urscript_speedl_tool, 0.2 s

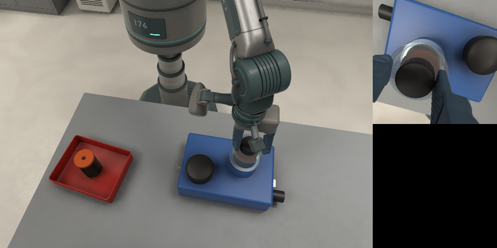R 115 593 303, 1 100 0, -98 1 18, 53. Base. Camera 790, -2 85 52, 100 3 0

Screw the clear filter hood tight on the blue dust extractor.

speedl(in_tool([0.003, -0.002, 0.003, 0.00, 0.02, -0.14]), a=5)
rq_move(219)
set_base([0.000, 0.000, 0.00])
